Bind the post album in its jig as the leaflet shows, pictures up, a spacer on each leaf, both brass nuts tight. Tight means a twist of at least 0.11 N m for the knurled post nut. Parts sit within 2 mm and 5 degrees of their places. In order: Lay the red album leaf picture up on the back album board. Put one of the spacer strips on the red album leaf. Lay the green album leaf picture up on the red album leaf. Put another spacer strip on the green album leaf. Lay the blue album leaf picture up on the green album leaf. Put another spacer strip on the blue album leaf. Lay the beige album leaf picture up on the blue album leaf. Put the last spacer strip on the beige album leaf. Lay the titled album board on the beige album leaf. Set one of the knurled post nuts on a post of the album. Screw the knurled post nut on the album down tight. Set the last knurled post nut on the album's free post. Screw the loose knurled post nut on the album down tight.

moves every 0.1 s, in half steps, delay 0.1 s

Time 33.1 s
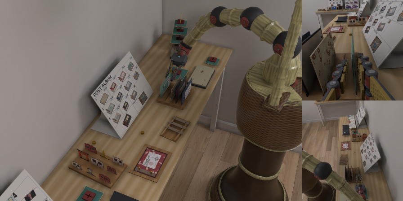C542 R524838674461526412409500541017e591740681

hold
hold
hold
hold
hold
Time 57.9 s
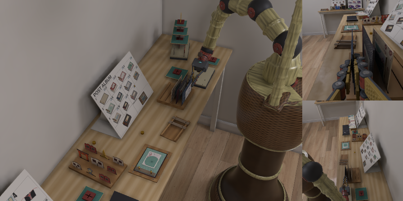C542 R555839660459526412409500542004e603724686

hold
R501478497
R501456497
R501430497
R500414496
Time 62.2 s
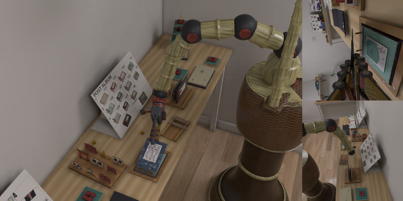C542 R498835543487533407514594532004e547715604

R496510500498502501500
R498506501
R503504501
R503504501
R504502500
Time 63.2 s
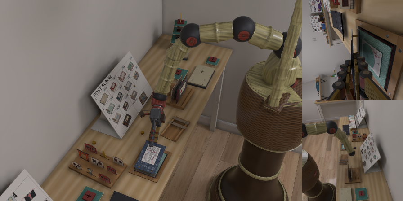C542 R497840543486532406513594530004e546720604

R502510499
hold
hold
hold
R503496498500500500516
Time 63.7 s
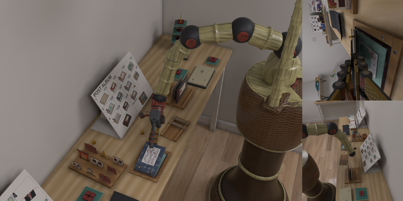C542 R497842543486532406514594531004e546722604

hold
hold
hold
hold
hold
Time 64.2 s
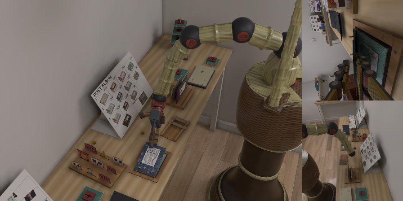C542 R497842543486532406514594531017e546722604

hold
hold
R504498502506502499500
R504502507518506499500
R505506509526510497500
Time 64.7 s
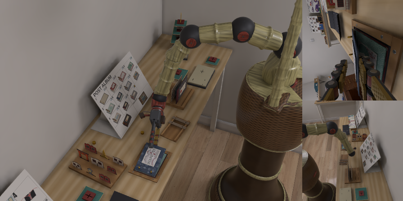C542 R497842543486535408515593533022e546721604

R507506508530510497500
R506506506530510497500
R504506507530510497500
R504508507531510494500
R503506505531510494500
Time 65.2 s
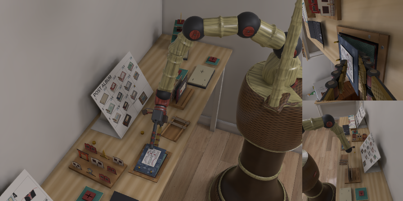C542 R498845545479558421521581554022e548708599

R505504504530510497500
R506504503530510497500
R504502502528510496500
R503502501520506495500
R506500503512504498500
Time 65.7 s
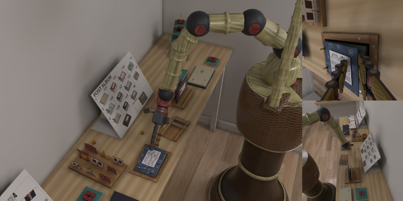C542 R498847546475577441530564570022e551697590

R509498511
R510496517
R511492519
R509492516
R507494508
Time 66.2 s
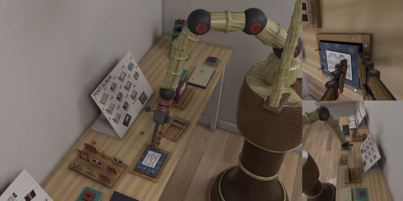C542 R499847550475579444532562572022e552694590

hold
hold
R514474513510486506510
R526456529523470512527
R536454546533454518500
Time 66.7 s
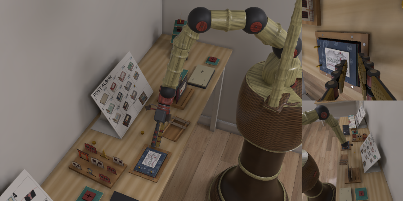C542 R501845551477581446525559577022e553692590

R547472554540442518540
R548486560545436518540
R549492562544432516540
R549496562543428510540
R549496562541428507540
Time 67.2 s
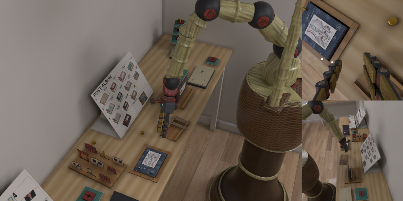C542 R512840566486594468471527592050e559678590

R547496558536434503540
R547498554531442498539
R543500551529446498540
R547502554525448495535
R548502556522452494500
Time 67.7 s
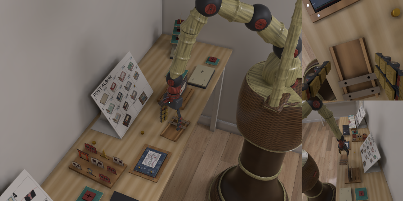C542 R523839580496600491426503567094e559672589

R545506555516468496500
R540510546508484498500
R526508529
R511500512
hold
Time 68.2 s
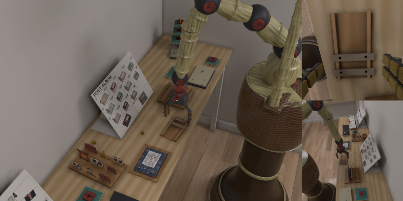C542 R531842591500600499414500551116e559671592

hold
R501526497502500499497
R500554496
R501560497
R500540500
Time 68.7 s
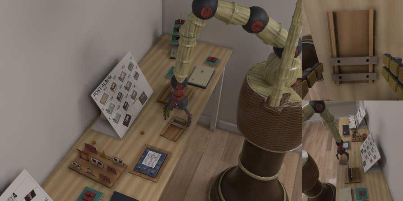C542 R531849590501600500414501551116e556677591

R504518500
R504502500
hold
R503496501498500501477
hold
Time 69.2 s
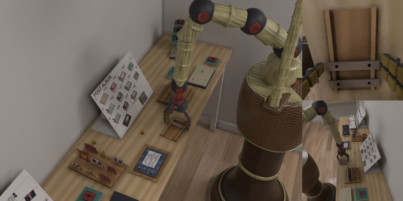C542 R531853590500600500414500551112e554682591

R501498502500500500500
hold
hold
hold
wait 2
R501476497
